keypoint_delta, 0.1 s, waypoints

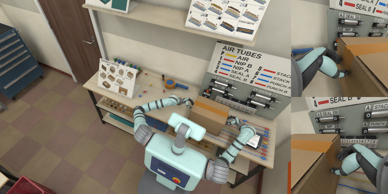R 599 1182 719, -63 64 44, 57 1 82, 32, tips 10 17 104, 17 61 105, 4 61 105. L 349 1182 868, 68 64 -36, -46 -1 -89, 32, tips 12 -17 105, 16 -62 105, 3 -62 106. Base. Camera 1323, -3 77 64, 100 4 0

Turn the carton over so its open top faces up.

R507490523463447480453481468t503500500i501501500m500500500 L494491531499445457493479443t501500500i501501501 B500500500
